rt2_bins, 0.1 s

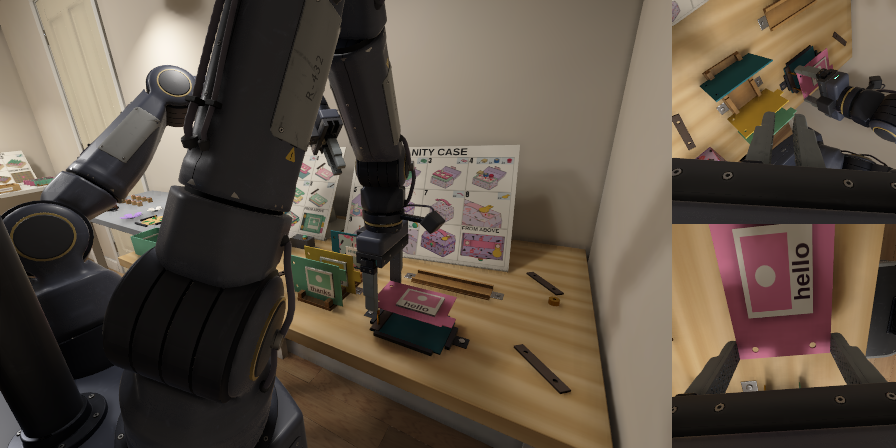R 393 -207 62, -1 0 -100, -100 0 1, 89. L 546 -21 252, -33 -55 -77, -38 -66 64, 18. Base. Camera -58 -430 369, 77 54 -33, 55 -83 -7

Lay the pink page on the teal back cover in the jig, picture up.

0 128 128 125 128 128 128 63 128 128 128 128 128 128 214 128 128 128
